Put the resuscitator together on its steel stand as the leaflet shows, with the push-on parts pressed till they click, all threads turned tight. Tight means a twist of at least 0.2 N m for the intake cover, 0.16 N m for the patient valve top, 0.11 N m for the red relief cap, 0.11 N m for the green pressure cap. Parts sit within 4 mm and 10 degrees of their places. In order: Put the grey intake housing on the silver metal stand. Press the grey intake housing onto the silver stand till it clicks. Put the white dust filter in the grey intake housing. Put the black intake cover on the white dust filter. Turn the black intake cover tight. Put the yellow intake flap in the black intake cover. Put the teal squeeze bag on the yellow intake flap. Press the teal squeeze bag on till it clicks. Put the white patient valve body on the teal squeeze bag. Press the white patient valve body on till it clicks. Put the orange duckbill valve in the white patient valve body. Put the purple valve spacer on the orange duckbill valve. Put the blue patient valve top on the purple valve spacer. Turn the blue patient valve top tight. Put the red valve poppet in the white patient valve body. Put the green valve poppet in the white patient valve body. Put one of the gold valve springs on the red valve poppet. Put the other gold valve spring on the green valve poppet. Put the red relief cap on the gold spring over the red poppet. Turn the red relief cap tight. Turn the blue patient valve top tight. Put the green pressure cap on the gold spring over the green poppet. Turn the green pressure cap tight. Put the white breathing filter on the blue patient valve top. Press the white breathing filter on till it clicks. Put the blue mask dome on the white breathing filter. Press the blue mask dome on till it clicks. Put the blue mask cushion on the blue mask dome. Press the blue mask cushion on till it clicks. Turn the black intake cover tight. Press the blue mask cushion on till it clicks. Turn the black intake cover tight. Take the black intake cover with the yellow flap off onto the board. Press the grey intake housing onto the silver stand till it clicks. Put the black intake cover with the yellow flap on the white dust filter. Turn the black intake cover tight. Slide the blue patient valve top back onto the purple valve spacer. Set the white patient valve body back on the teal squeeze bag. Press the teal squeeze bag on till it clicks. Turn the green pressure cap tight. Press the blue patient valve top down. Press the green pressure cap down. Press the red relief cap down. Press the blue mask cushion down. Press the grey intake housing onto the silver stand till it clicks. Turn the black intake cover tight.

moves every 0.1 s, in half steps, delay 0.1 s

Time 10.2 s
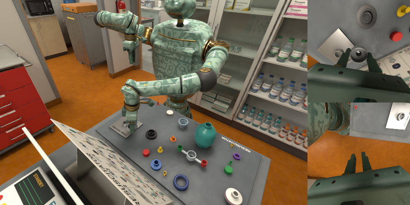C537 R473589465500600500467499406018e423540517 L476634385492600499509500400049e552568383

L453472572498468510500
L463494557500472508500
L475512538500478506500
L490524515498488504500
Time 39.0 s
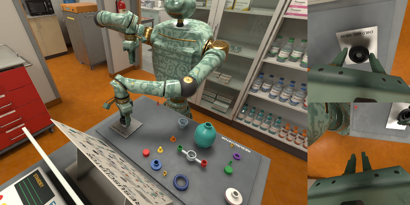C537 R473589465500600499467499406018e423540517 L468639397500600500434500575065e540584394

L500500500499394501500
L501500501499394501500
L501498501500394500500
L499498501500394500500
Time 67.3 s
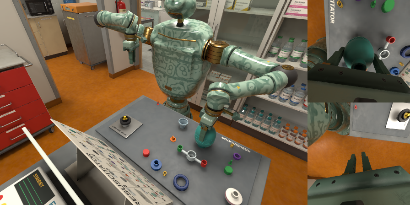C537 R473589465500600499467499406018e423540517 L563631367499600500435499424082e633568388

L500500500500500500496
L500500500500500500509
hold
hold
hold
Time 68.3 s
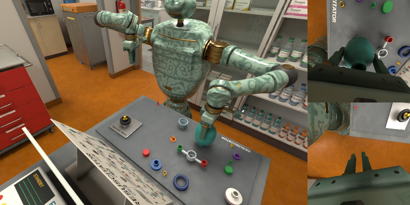C537 R473589465499600499467499406018e423540517 L561625368500600501440500420081e632567387

L433468514501466499500
L423478518503464500500
L420484520504464499500
L422486519504464499500
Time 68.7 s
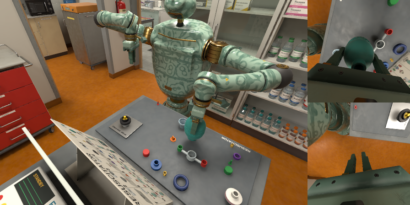C537 R473589465499600499467499406018e423540517 L547620371501600503462503407081e618564380

L419486519503464500500
L419484519503462500500
L420484520503462500500
L420484520503464500500
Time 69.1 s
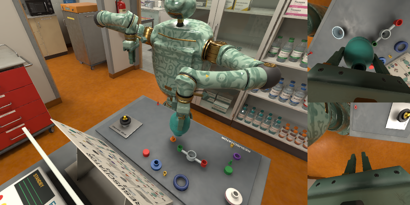C537 R473589465499600499467499406018e423540517 L530618375501600505489505401081e602560375

L420484518501464501500
L420484518503464503500
L422484519504464502500e428474502
L419484519504464502500
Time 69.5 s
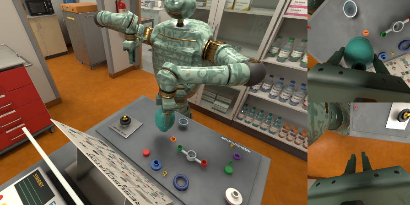C537 R473589465499600499467499406018e423540517 L513615379499600508515508401081e586556375

L420484518501464501500
L422486519501464501500
L422484519503464503500
L419484519503464503500
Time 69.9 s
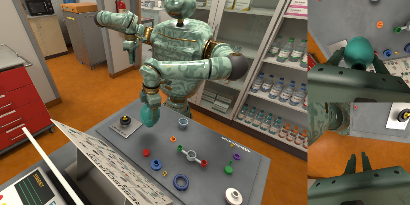C537 R473589465499600500467499406018e423540517 L496612383496600509541510409081e571552378

L420484518503464503500
L420484518503464503500
L420484518501464504500
L420486518501464504500
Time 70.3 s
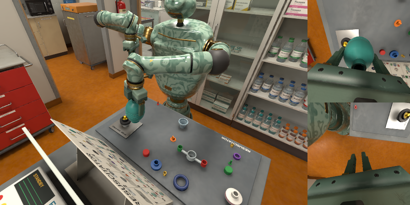C537 R473589465499600500467499406018e423540517 L479609387492599510563512423081e556550383

L427486516503466503500
L437488512501472501500
L459498509500482503500
L477508505
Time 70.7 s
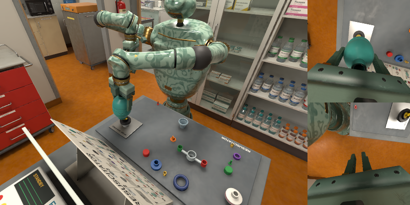C537 R473589465499600499467499406018e423540517 L466607390490599509577514437081e544550390

L493508501499498501500
hold
hold
hold
hold
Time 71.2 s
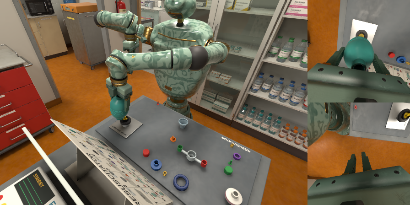C537 R473589465500600499467499406018e423540517 L465608390489599508577514438081e543551391

hold
hold
L512502513
L525506523
L529506525
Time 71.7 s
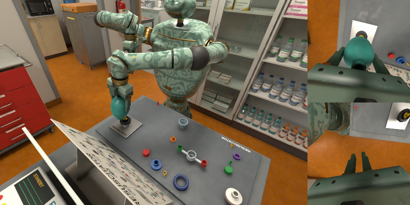C537 R473589465500600499467499406018e423540517 L467609392489599508577514438081e546550389

L522504520
L511508512
L503514503
L501518501
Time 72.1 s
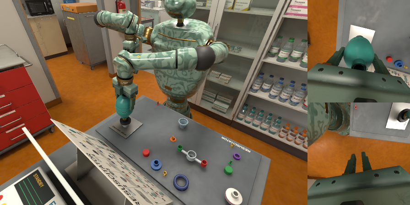C537 R473589465500600499467499406018e423540517 L470612395489599508577514438081e549550387

L501518501
L501514501
L499508501
L497502503
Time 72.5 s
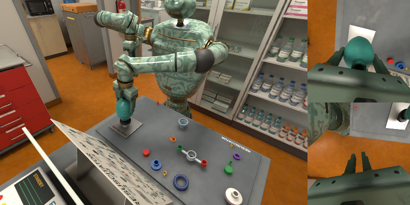C537 R473589465500600499467499406018e423540517 L470615395489599508577514438081e548552387

L497500506
hold
hold
hold
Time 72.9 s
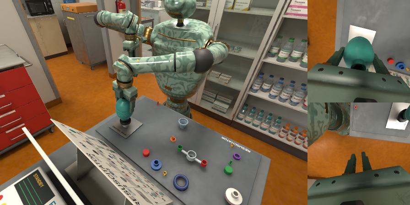C537 R473589465500600499467499406018e423540517 L470615396489599508577514438081e548552388

L499500501501500501511
L499502501
L497502503499500499500
L497500503495500494500
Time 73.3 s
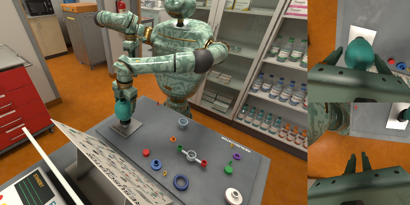C537 R473589465500600499467499406018e423540517 L469615396489599508577514438092e547552388

L496500507492500491500
L493502507490500490500
L494504505492500488500
L496504504492500488500
